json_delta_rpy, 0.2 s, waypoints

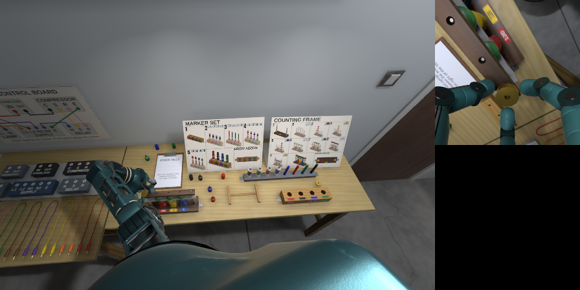R 553 22 955, 0 1 -100, 9 100 1, 35, tips 0 -26 152, 22 13 152, -22 13 152. Base. Head -35 52. Camera 92 -42 1726, 51 -35 -79, -57 -82 0

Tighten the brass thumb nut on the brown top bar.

{"arm": {"position": {"x": -1.3, "y": -0.3, "z": -1.1}, "rotation": {"roll": -0.4, "pitch": -0.3, "yaw": 30.0}, "grip": 0.24, "thumb": {"thumb_x": 0.0, "thumb_y": -0.4, "thumb_z": 0.2}, "index": {"index_x": 0.8, "index_y": 0.9, "index_z": -0.1}, "middle": {"middle_x": -0.3, "middle_y": 0.0, "middle_z": 0.1}}, "base": {"forward": -0.1, "left": 0.0, "turn_left": 0.0}, "head": {"pan": 0.1, "tilt": 0.0}}
